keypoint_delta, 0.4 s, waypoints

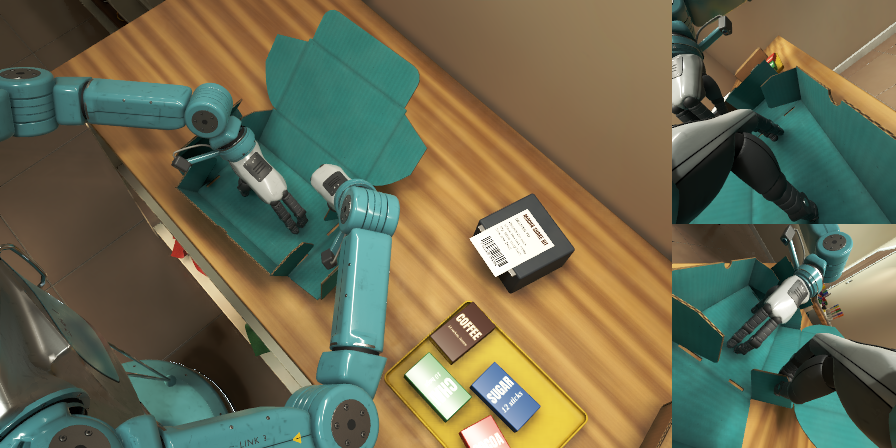R -8 1003 517, 18 96 21, -60 -7 80, 0, tips 11 42 124, 18 53 124, 5 54 126. L -133 1063 532, 3 100 -2, -80 4 60, 96, tips 15 14 122, 21 -106 124, 4 -106 126. Base. Camera 1858, -1 90 43, 100 2 0

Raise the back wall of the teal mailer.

R473521482499501495502501496t509530485i502482491m500488494 L498518501498497497489502504t498493501i500500500m500513503 B500500500
